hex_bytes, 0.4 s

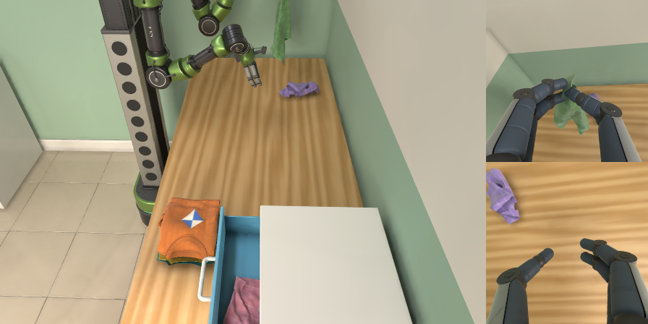R 47 778 1353, 37 93 -1, -6 1 -100, 40, tips 0 -29 146, 12 28 147, -12 28 147. L 174 540 1719, 85 53 2, -8 17 -98, 0, tips 0 5 141, 12 -8 145, -12 -6 144. Base. Camera 1765, -1 67 74, 100 1 0

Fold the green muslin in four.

7FF7F17FC7FA8007FEAE98008008008008008008008008007FA7EE802800800800FFF8008008008008008008008008007E269B800
